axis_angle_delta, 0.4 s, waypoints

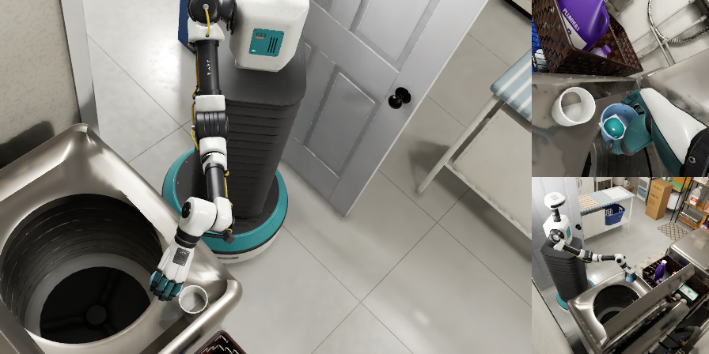R 711 -219 99, 11 -28 -95, 98 -15 15, 69, tips 15 6 125, 21 90 125, 4 89 125, -13 84 122, -27 86 109. Camera 1256 -222 1641, -50 15 -86, 0 99 17

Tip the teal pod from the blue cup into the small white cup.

position: 1.0 0.0 -0.2; rotation: -0.59 0.15 0.80 10.3; gripper: 5.4; thumb: 0.1 2.5 -0.3; index: 0.0 -1.2 0.0; middle: 0.0 -1.0 -0.1; ring: 0.0 -0.2 0.0; little: 0.0 0.1 0.0
